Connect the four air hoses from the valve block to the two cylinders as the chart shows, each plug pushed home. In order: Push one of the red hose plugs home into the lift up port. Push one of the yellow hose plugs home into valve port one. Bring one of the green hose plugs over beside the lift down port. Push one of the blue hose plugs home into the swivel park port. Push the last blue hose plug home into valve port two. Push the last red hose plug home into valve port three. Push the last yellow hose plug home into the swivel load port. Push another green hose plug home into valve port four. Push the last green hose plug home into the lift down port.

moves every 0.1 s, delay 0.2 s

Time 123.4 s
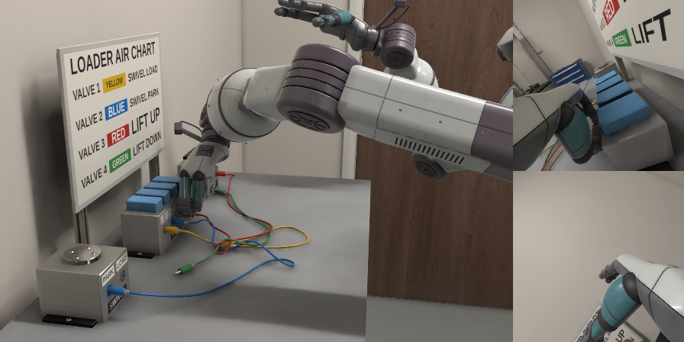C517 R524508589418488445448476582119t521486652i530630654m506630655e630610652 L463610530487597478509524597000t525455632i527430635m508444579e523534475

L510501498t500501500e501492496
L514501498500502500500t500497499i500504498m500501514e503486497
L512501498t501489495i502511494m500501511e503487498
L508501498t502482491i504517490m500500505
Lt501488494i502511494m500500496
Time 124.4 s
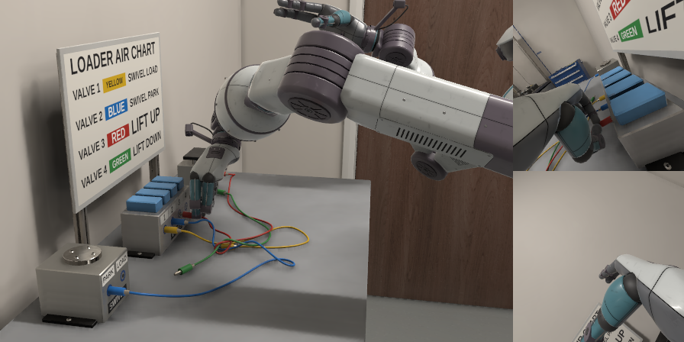C517 R523508589418488445448476582119t521486652i530630654m506630655e630610652 L468611530486597478511524597000t525452632i528433634m509445585e524529473

L491498501t502488494i502511494m500499497
L489498502t503486492i503514492e498508503
L488499502t504484491i503515491e498509501
L487500501500500500500i503516490
L489501501t504483491i503517490
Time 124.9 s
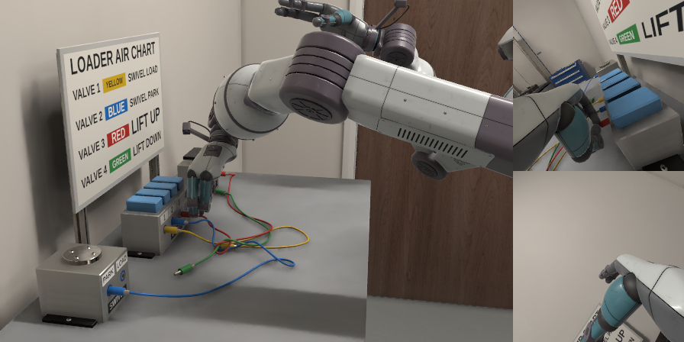C517 R524508589418488445448476582119t521486652i530630654m506630655e631610652 L467610530487597478511524596000t523451633i527432635m509445579e524530474

L488501502t504483490i503518489e498509501
L487501502t504482489i503519488
hold
Lt505481488i504521487
hold
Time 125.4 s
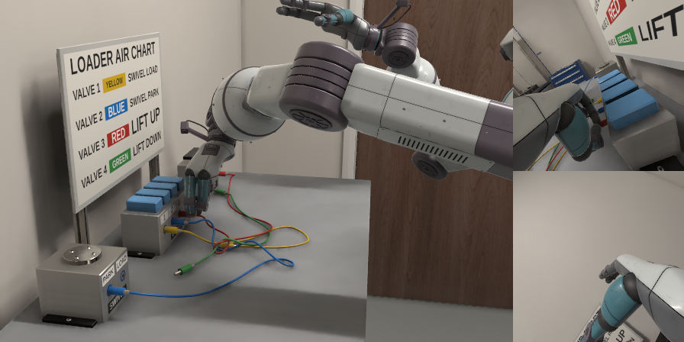C517 R525508589418487445449476582119t521486652i530630654m506630655e630610652 L466610530487597478511524597000t523450633i528432636m509444579e523533473

L489502501
L493502500t504488492i503514491m500500503e501498500
L498502499t503502498i501501496m500500507e502493501
L500502499t502511501i499492499m500503511e504489503
L500501499t501513502i498489500m500502510e504490505
Lt501511501i498489502m500500507e502496501
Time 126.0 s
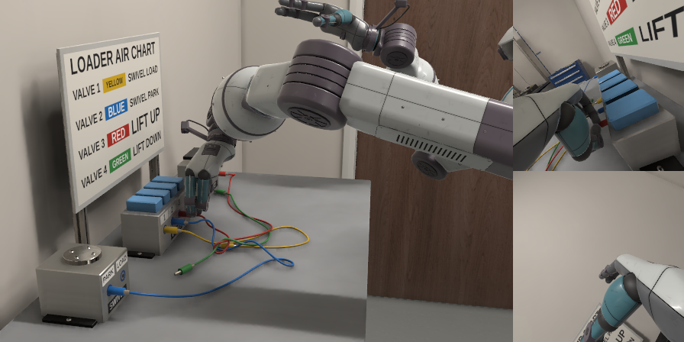C517 R524508589417488445449476582119t521486652i530630654m506630655e630610652 L466610530486597478511524597000t523450633i528432635m509445582e523531473

L502498500t500501500i500499501m500500503
L503490502t500500499i500501500m500499502
L506480503
L514472502
L522469498e507473491
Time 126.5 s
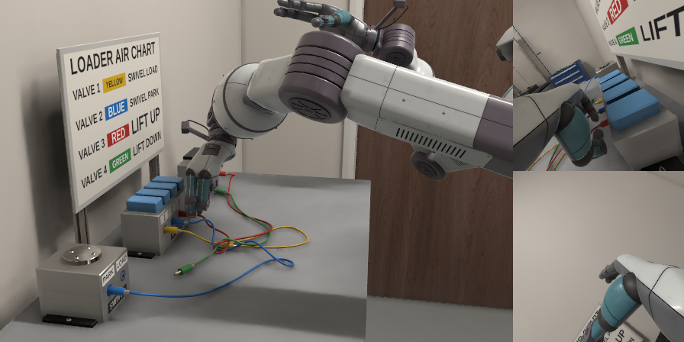C517 R523508589417488445448476582119t521486652i530630654m506630655e630610652 L466609530487597478511524596006t524461634i526423636m509446592e525528474

L526473493502498501500e507471483
L527479490505496502500e504476476
L522490488509495503500e500484468
L515497487513495506500e496491463
L511505486514494507500e496494461
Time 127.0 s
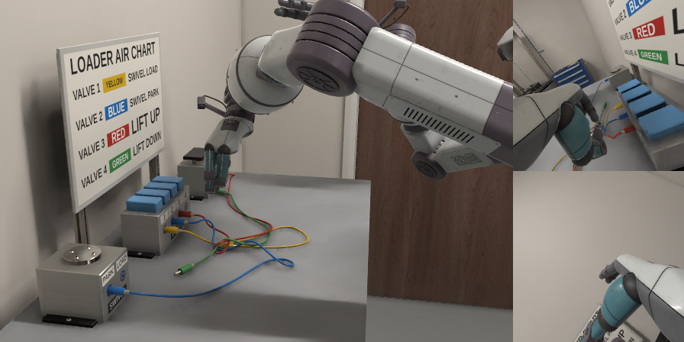C517 R524508589418488445448476582119t521486652i530630654m506630655e630610652 L477595529484597481509521597007t524461633i526423635m509446593e527516467

L511508485514492507500e496498463
L512513483511489503500e495504468
L512517481508486497500
L509517483502487491500
L507516487497489487500
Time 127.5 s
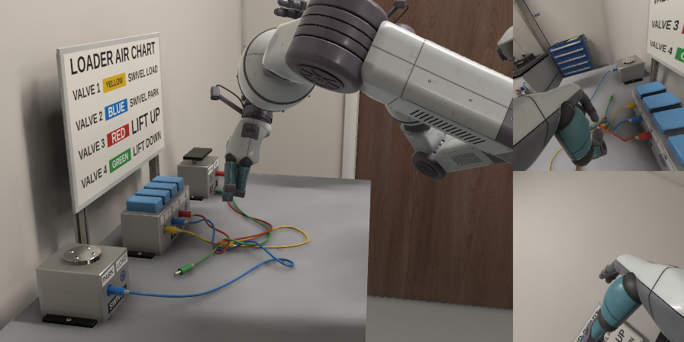C517 R524508589418488445448476582119t521486652i530630654m506630655e631610652 L484597522474597500495498600007t524461633i526423635m509446593e526514448

L506515490496492489500
L506513490498493492500
L504508493
hold
L501500500
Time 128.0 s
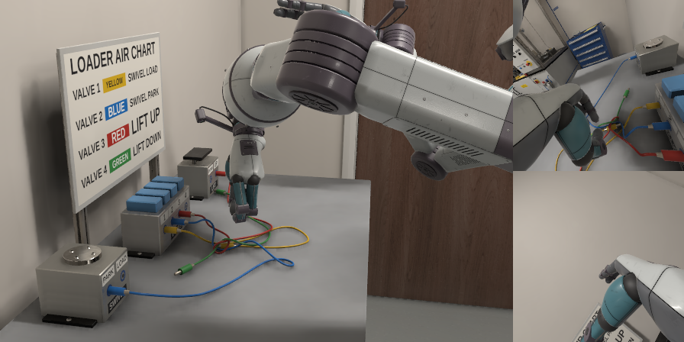C517 R523508590417488445448477582119t521486652i530630654m506630655e631610652 L489605515489599496476501597007t524461633i526423635m509446593e522521444

hold
hold
hold
hold
L507494499501501501500t500501500i500498500e506485499
L516488499501502502500e512471498
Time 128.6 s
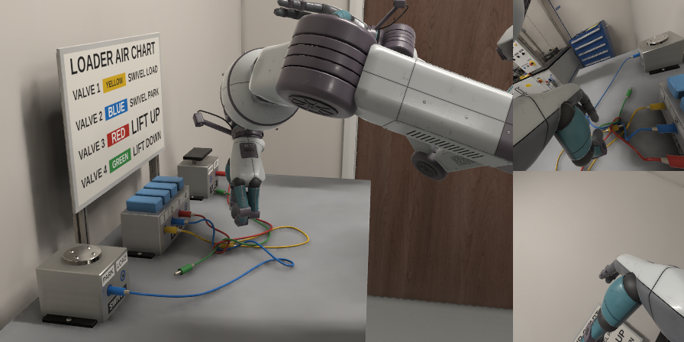C517 R523508589418488445448476582119t521486652i530630654m506630655e631610652 L489606514491599496475501597007t524461633i526423635m509446593e522521444

L525482499502504503500i500499500e513469493
L531482499503505504500e511475487
L535490498502506502500e508483487
L537500498500507499500
L533510499498506496500
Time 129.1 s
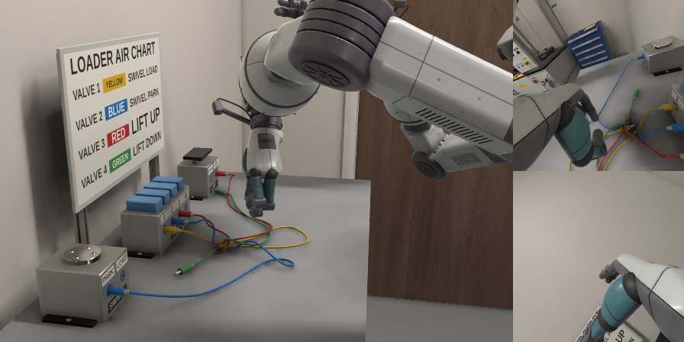C517 R524508589418488445448476582119t521486652i530630654m506630655e631610652 L498600514486599500481497598008t524462633i526421635m509446593e527510441

L527514500497505495500
L520515500497503496500
L515512499498502498500
L508506499
hold
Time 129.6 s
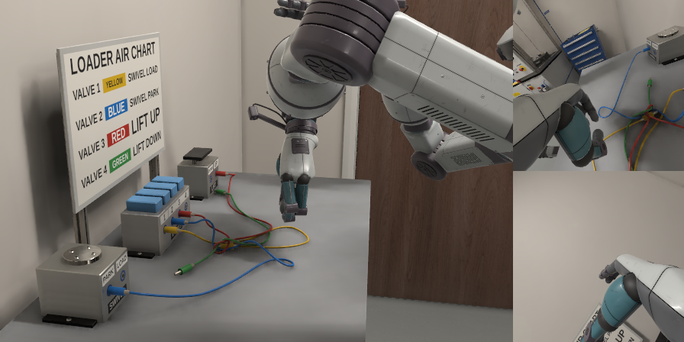C517 R523508589418488445448476582119t521486652i530630654m506630655e630610652 L514604514489599499490500600008t524462633i526421635m509446593e527510441

L500500500500500499500
hold
hold
hold
hold
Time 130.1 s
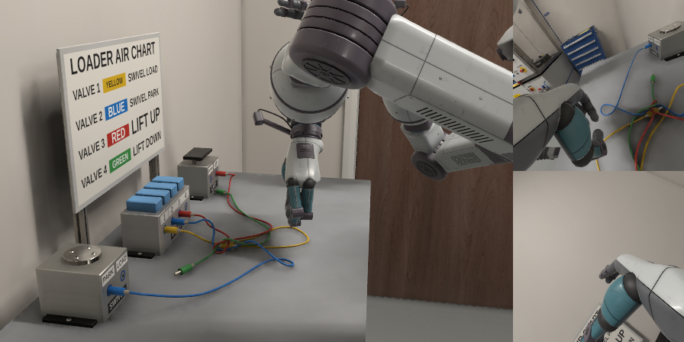C517 R523508589417488445448476582119t521486652i530630654m506630655e630610652 L516606513491600498491501600008t524462633i526421635m509446593e527510441

L494509500t500499500i500501500
L487520500e495511503
L483528499e494513503
L483529499
L488525499
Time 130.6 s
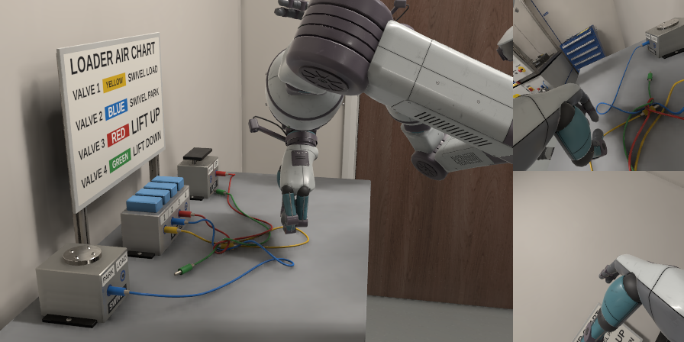C517 R523508589417488445448476582119t521486652i530630654m506630655e630610652 L513611513491600498491501600007t524461633i526422635m509446593e526513442

L494519500
L498510500
hold
Li500502500
Lt500496500i500505500
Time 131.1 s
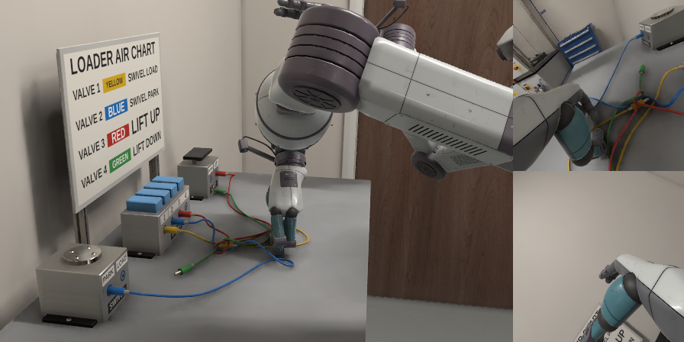C517 R523508589417488445448476582119t521486652i530630654m506630655e630610652 L508620513491600498491501600007t524461633i526422635m509446593e523519444

hold
Li500505500
Lt500497500i500504500
Li500504500
Lt500497500i500504500
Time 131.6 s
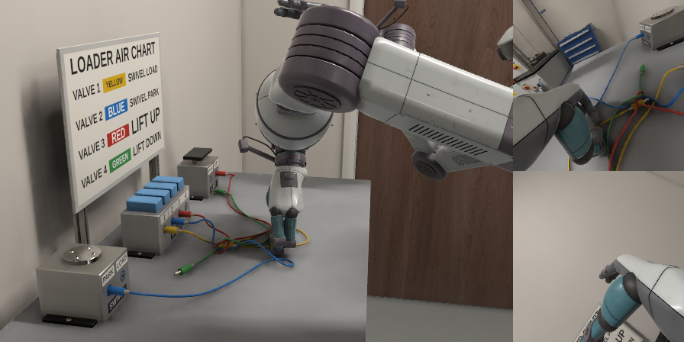C517 R523508589418488445448476582119t521486652i530630654m506630655e630610652 L508620513491600498491501600000t524457633i527428635m509446593e523519444

Lt500497501i500504501
Lt500496501i500504501
Li500504500
Lt500496500i501505499
Lt500496500i501505499
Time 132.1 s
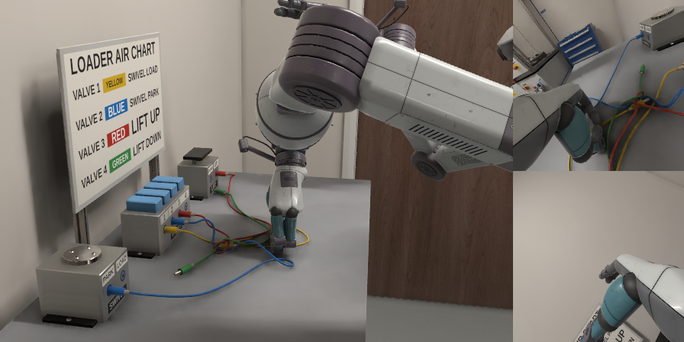C517 R523508589418488445448476582119t521486652i530630654m506630655e630610652 L508620513490600498491501600000t524453633i527433636m509446593e523519444

Lt500496500
Lt500499499i500502499
Lt501495497i501506497m500500497
Lt501491495i502509494m500501496
Lt501489495i502511494
L500502500m500500496
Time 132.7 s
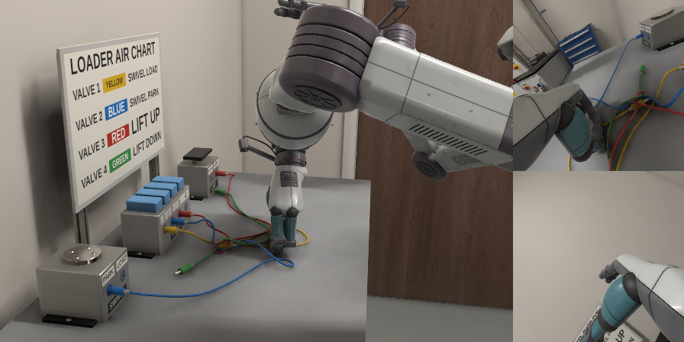C517 R523508589418488445448476582119t521486652i530630654m506630655e630610652 L508620513491600498491501600000t524452633i528435636m509446593e523519444

L501502500m500500496
L505501500i502510494m500500496
L511500500500501500500t501489494m500500496
L519497501m500500496
L526495502m500500496
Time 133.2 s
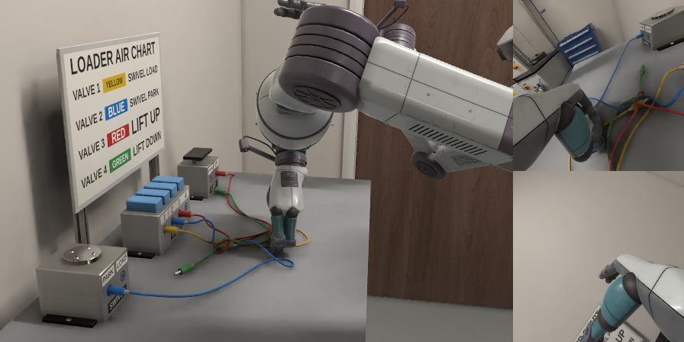C517 R523508589418488445448476582119t521486652i530630654m506630655e630610652 L509620513491600498491501600000t524452634i528435636m509446586e523519444

L530492502m500500496e504490503
L533491502m500499497e505488504
L534492502e504491504
L534496502m500498499e503494506
L531501501m500499499e502497508
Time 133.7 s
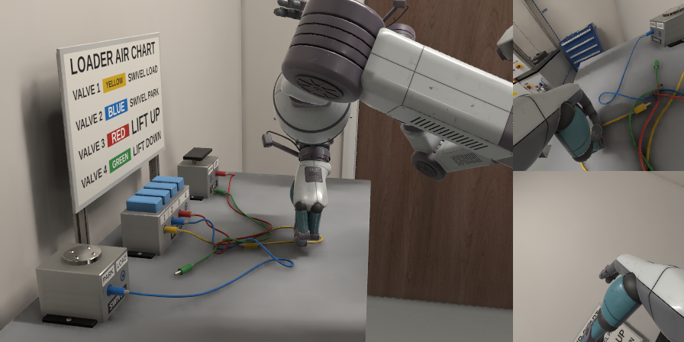C517 R523508589418488445448476582119t521486652i530630654m506630655e631610652 L522617514490599498492501600000t524452634i528435636m509446580e525515445

L529505501e500501508
L523508501e499503508
L516508501
L508505501t501494496i501504496m500501503
Lt500504499i499494499m500500507
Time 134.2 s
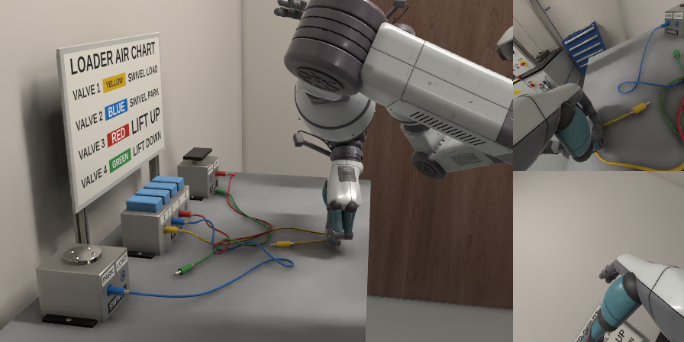C517 R523508589418488445448476582119t521486652i530630654m506630655e630610652 L538618515490599498492501600000t524452634i528435636m509444579e526514449

Lt500510500i498487500m500503511
Lt500512500i498486500m500501506
Lt500508501i499490501m500500503
Li500496500m500499505
hold
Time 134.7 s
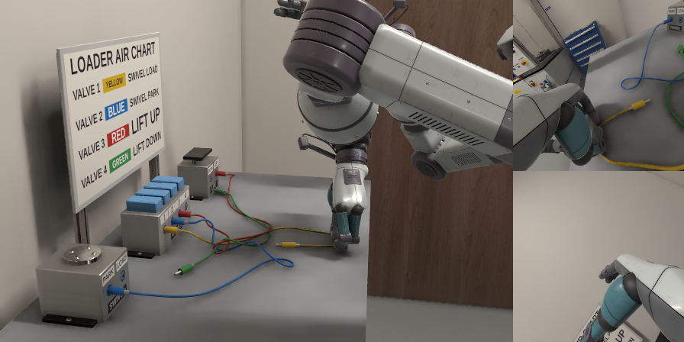C517 R523508589418488445448476582119t521486652i530630654m506630655e631610652 L540619515490600498492501600003t524459633i526424635m509447588e525514450

hold
Li500501500
L500499500
L501491500
L502482500
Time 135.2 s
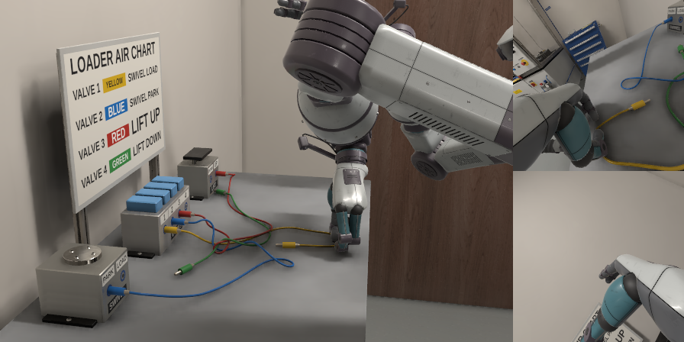C517 R523508589418488445448476582119t521486652i530630654m506630655e631610652 L540619515490600498492501600009t524463633i526421635m509446593e525514450

L506476500
L509474500500500499500
L509478501e507486498
L507483501
L504491501
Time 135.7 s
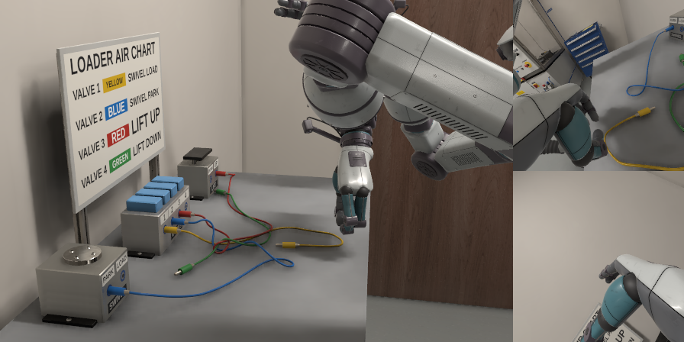C517 R523508589418488445448476582119t521486652i530630654m506630655e631610652 L543609515491600499492501600009t524463634i526421635m509446593e527510448

hold
L500500500
hold
hold
hold
L491494499
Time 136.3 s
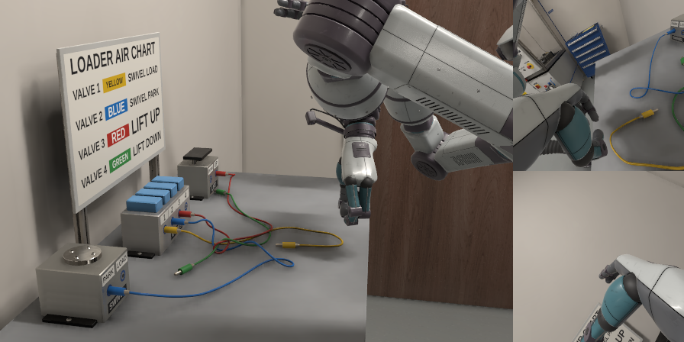C517 R523508589418488445448476582119t521486652i530630654m506630655e631610652 L544606515491600498492501600009t524463634i526421635m509446593e529506447

L480487498499502500500
L469485497500503500500
L463489497500504500500e501498487
L462500497500505501500
L465510497500505501500
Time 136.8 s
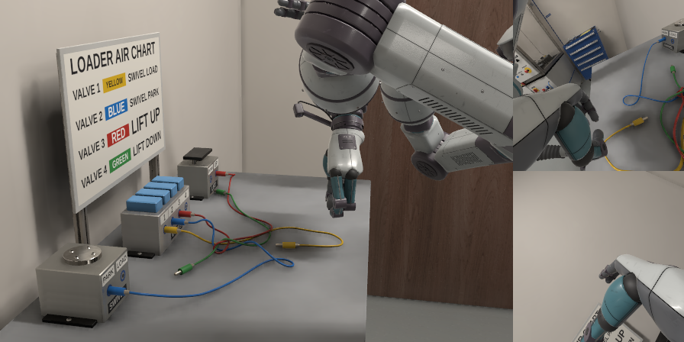C517 R523508589418488445448476582119t521486652i530630654m506630655e631610652 L535601514492600498495501600009t524463634i526421635m509446593e529506444

L472515498500503501500
L480513498500502501500
L490508499
hold
hold
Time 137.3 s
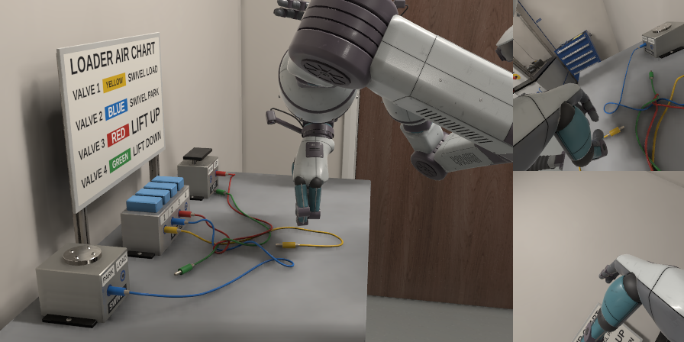C517 R523508589417488445448477582119t521486652i530630654m506630655e630610652 L520606513492600498501502600009t524463634i526421635m509446593e527510440

L501500500500500501500
hold
hold
hold
L494508501
L489516501500501500500
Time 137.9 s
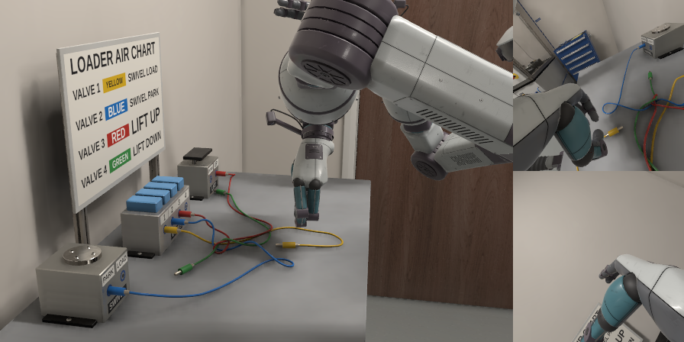C517 R523508589417488445448476582119t521486652i530630654m506630655e630610652 L520606513490600498501502600009t524463634i526421635m509446593e527510440

L488522500e495511504
L491522500501501500500e496509503
L496519500501501501500
L499515500
L501512500
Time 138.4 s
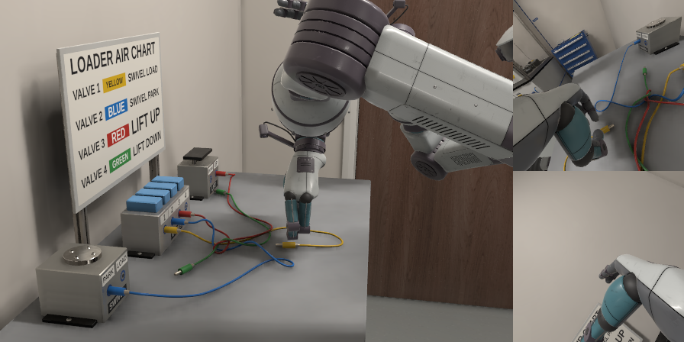C517 R523508589417488445448477582119t521486652i530630654m506630655e630610652 L516614513491600499502501600009t524463634i526421635m509446593e525515442

L500510500500500500500
L500508500
L500507500
hold
hold
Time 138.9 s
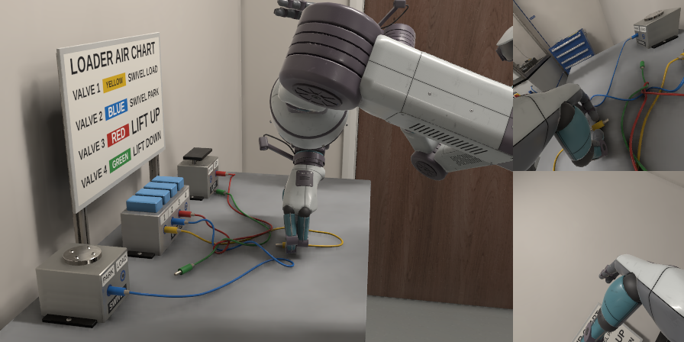C517 R523508589417488445448476582119t521486652i530630654m506630655e630610652 L515620513490600499503501600009t524463634i526421635m509446593e523518443

hold
Li500501500
Lt500496500i500504500
hold
Li500504501
Lt500497501i501504501
Li501504501
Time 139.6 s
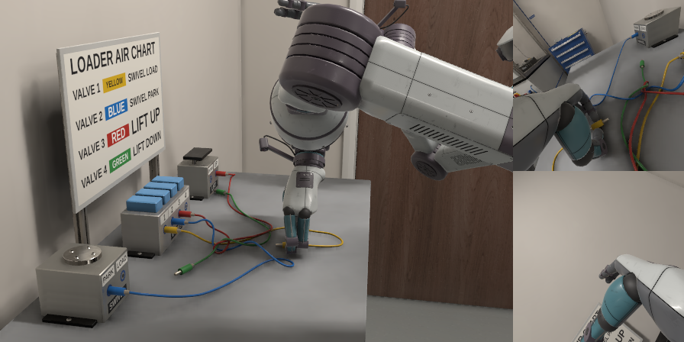C517 R523508589418488445448476582119t521486652i530630654m506630655e630610652 L516620513490599499503501600005t524460633i527424635m509446593e523519443

Lt500497500i501505500
Lt500501500i499500500
Lt500499499i500502499m500500499
Lt500497498i500504498m500500496
Lt501495498i501506498
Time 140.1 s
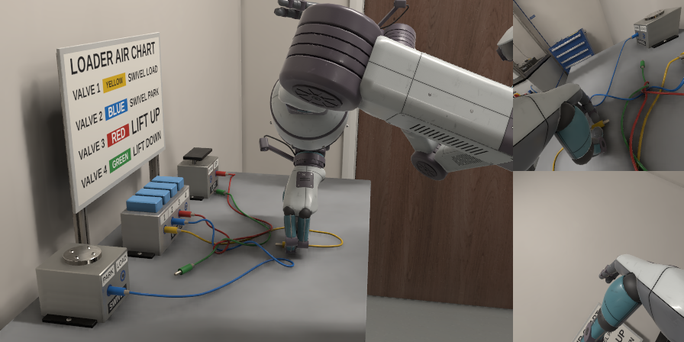C517 R523508589418488445448476582119t521486652i530630654m506630655e630610652 L516620513490599499503501600000t524457633i527428635m509446593e523519443

L500498501m500500496
L500493501t501494498m500500496
L500488500i501506498m500500496
L500485500t501493498m500500496
L500483500i501506497m500500496
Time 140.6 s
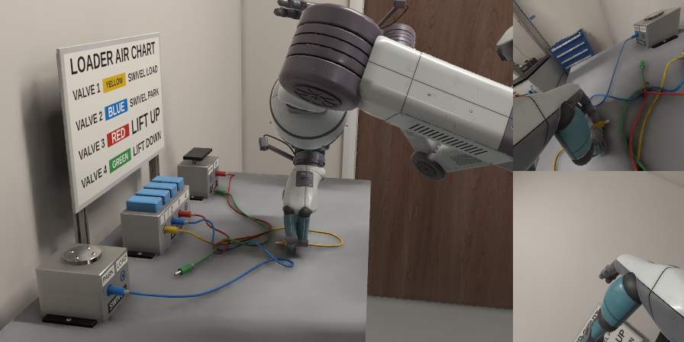C517 R523508589417488445448476582119t521486652i530630654m506630655e630610652 L515619513490600499503501600000t524457632i527429635m509446588e523518443

L500482500
L500483500m500500496
L500485500e505489499
L500491500
Lm500499498
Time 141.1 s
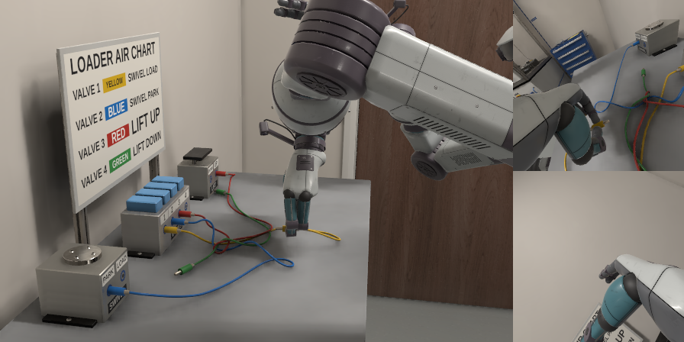C517 R523508589418488445448476582119t521486652i530630654m506630655e630610652 L516611513490599499503501600000t524456633i527430635m509446582e525514441

hold
hold
hold
L494493493500500501500t501491497i502508496
L488486485500501502500t502485493i503514492m500500501
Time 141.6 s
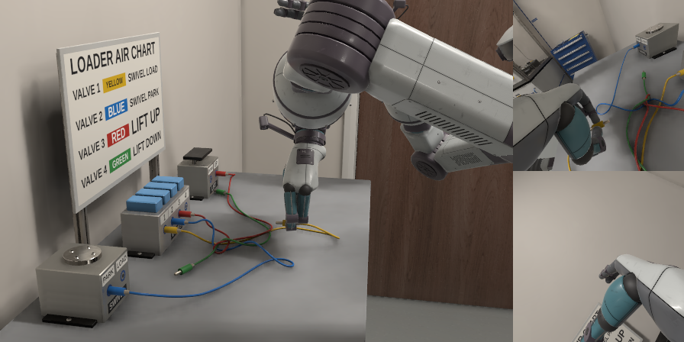C517 R523508589418488445448476582119t521486652i530630654m506630655e630610652 L516608513490600499503501600000t524456633i527430635m509445579e526512441

L483480476502501506500t503481490i504518489
L481480471504501511500
L480483469506500515500t503481490i503519488m500500499
L480488469507500517500i504519489e513488460
L477494465505500517500e513491460
